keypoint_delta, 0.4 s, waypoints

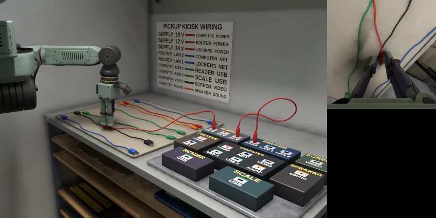R -209 364 1096, -7 100 2, -30 0 -95, 21. Base. Camera 1207, 0 28 96, 100 1 0

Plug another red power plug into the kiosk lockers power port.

R500515497499501495502501504
